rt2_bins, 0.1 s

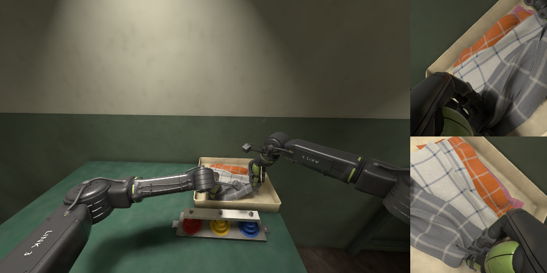R 570 -192 863, -35 5 -94, 93 14 -34, 0, tips 18 42 125, 22 54 127, 7 53 127, -12 47 122, -28 49 110. L 555 -18 824, 11 -3 -99, -98 16 -12, 28, tips 15 -25 124, 21 -68 125, 4 -68 125, -13 -69 122, -28 -71 109. Base. Camera 115 2 1308, 90 4 -44, 4 -100 0

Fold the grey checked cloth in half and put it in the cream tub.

0 128 128 128 128 128 128 255 128 128 128 128 128 128 128 128 128 128 128 128 128 128 128 128 128 128 128 128 128 180 128 128 128 128 128 128 128 128 128 128 128 128 128 128 128 128 128 128
